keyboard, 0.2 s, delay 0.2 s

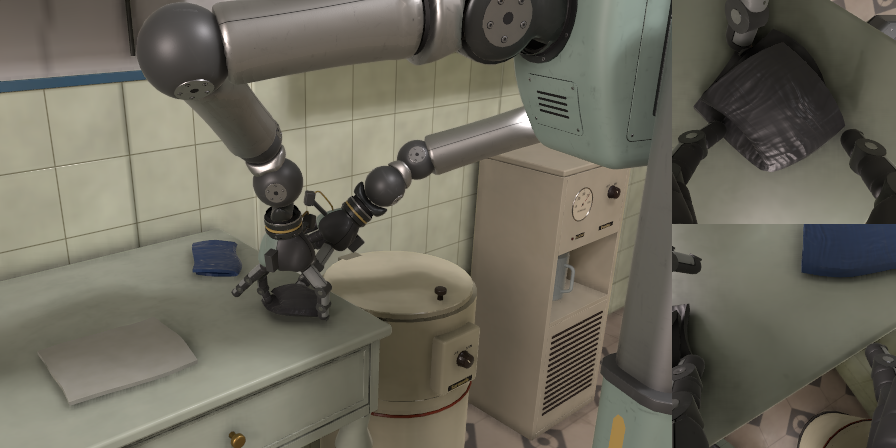R -78 522 1180, -73 67 -11, -18 -5 98, 126, tips 0 -76 145, 23 100 132, 0 74 147, -23 103 129. L -70 519 1023, 8 98 19, 88 2 -48, 93, tips 0 56 145, 23 -103 129, 0 -55 146, -23 -103 129. Camera 1393, 0 34 94, 100 0 0

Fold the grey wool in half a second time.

R> thumb 0 0 1 L> f3
